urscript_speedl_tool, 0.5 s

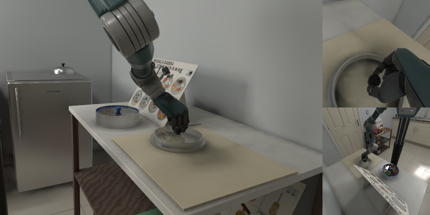R 77 279 851, 20 94 26, 80 0 -59, 11, tips 15 28 125, 15 65 126, 7 44 72, -10 40 63, -21 39 57. Base. Camera 340, 1 24 97, 100 -6 0

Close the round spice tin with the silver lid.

speedl(in_tool([0.034, -0.032, -0.091, 0.02, 0.00, -0.07]), a=5)
rq_move(255)
set_thumb([0.000, 0.000, 0.000])
set_index([0.000, 0.000, 0.000])
set_middle([0.000, 0.001, -0.009])
set_ring([0.000, 0.000, -0.009])
set_little([0.000, 0.000, -0.006])
set_base([0.000, 0.000, 0.000])
